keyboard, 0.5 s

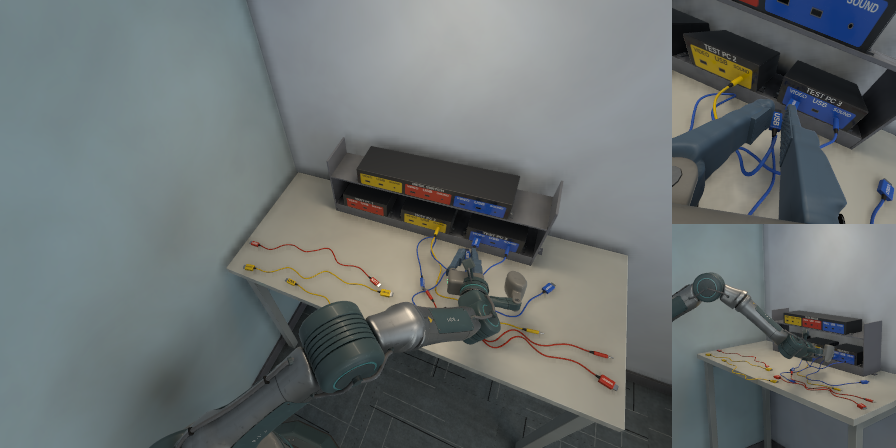R 258 856 556, 22 33 92, 97 0 -23, 14. Base. Camera 945, -10 77 63, 99 13 0

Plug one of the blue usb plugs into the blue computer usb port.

> d55 f12 w1 e6 x14
